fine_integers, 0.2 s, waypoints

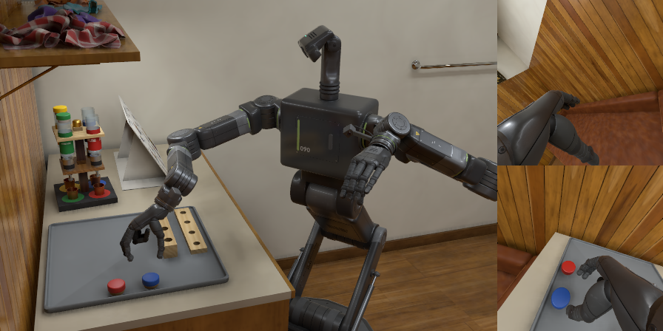R 689 -204 907, 25 22 -94, 66 -75 0, 61, tips 15 9 125, 23 85 125, 7 85 125, -10 40 66, -21 39 60. L 498 289 1135, 49 0 -87, -87 0 -49, 96, tips 15 12 123, 21 -106 124, 4 -106 125, -13 -107 122, -28 -104 102. Base. Camera 1565 671 1665, -78 -49 -38, -54 84 1
68854,-20425,90698,-27936,-10565,-4759,6108,1519,872,12455,2337,8498,12531,658,8461,12498,-980,4038,6585,-2146,3923,5974,49758,28940,113507,-19313,19297,-5106,9600,1505,1200,12308,2109,-10567,12423,400,-10621,12530,-1253,-10690,12154,-2813,-10438,10222,0,0,0

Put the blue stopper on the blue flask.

70156,-17736,88861,-27798,-10766,-4816,6126,1436,821,12453,2383,8466,12531,653,8409,12560,-980,4036,6592,-2128,3925,5983,49775,28888,113508,-19327,19314,-5097,9600,1505,1200,12308,2108,-10565,12424,400,-10619,12530,-1253,-10691,12154,-2813,-10437,10222,-19,-25,-3
